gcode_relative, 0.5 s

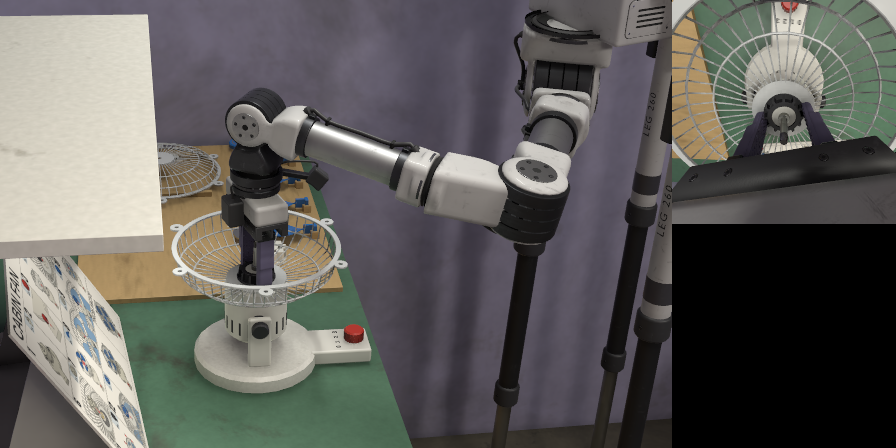R 752 -3 153, -1 0 -100, 8 100 0, 49. Base. Camera 1358 1205 930, -46 -76 -46, -86 50 4

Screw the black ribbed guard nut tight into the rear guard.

G91 G1 X-0.6 Y0.2 Z0.1 A0.0 B0.0 C2.9 S36.4
